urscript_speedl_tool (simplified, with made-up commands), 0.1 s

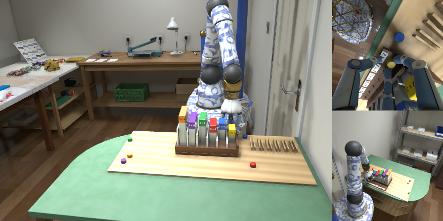R 249 556 1078, -2 99 -10, -18 -11 -98, 30, tips 0 -24 147, 19 13 146, -20 12 146. Base. Camera 596, -2 38 92, 100 5 0

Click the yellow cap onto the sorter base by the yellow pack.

speedl(in_tool([0.000, 0.003, -0.034, 0.00, 0.00, 0.00]), a=5)
rq_move(215)
set_thumb([0.000, 0.020, 0.000])
set_index([-0.016, -0.010, -0.008])
set_middle([0.024, -0.018, -0.006])
set_base([0.000, 0.000, 0.00])
